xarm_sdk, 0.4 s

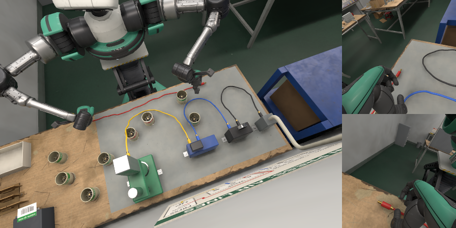R 336 -302 838, -1 -32 -95, -100 2 1, 14, tips 17 27 106, 17 67 108, 7 44 74, -10 40 66, -22 39 60. L 425 312 903, 32 11 -94, 79 -58 20, 13, tips 17 -27 106, 17 -67 107, 7 -43 74, -10 -40 66, -22 -39 59. Base. Camera 804 84 1609, -39 6 -92, 34 94 -8
right.set_servo_cartesian([335.8, -302.3, 837.5, 179.5, -18.9, -90.8])
right.set_gripper_position(121)
right.move_thumb(17.1, 26.8, 106.4)
right.move_index(17.4, 67.3, 107.7)
right.move_middle(6.6, 43.6, 73.7)
right.move_ring(-9.5, 40.0, 66.3)
right.move_little(-21.6, 39.4, 59.9)
left.set_servo_cartesian([425.0, 312.3, 903.0, 168.0, -15.4, 57.2])
left.set_gripper_position(114)
left.move_thumb(17.1, -27.2, 106.0)
left.move_index(17.4, -66.8, 107.2)
left.move_middle(6.7, -43.4, 73.8)
left.move_ring(-10.0, -39.8, 66.0)
left.move_little(-21.5, -38.7, 59.0)
base.move(0.0, 0.0, 0.0)

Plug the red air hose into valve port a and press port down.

right.set_servo_cartesian([335.9, -302.3, 837.6, 179.5, -18.9, -90.8])
right.set_gripper_position(124)
right.move_thumb(16.7, 26.5, 106.3)
right.move_index(16.9, 68.0, 107.7)
right.move_middle(6.6, 43.5, 73.0)
right.move_ring(-9.5, 40.0, 66.4)
right.move_little(-21.5, 39.5, 59.9)
left.set_servo_cartesian([385.3, 332.2, 883.1, 169.3, -18.1, 78.1])
left.set_gripper_position(115)
left.move_index(17.3, -67.0, 107.1)
left.move_middle(6.7, -43.5, 73.3)
left.move_ring(-10.0, -39.7, 66.1)
left.move_little(-21.5, -38.7, 60.0)
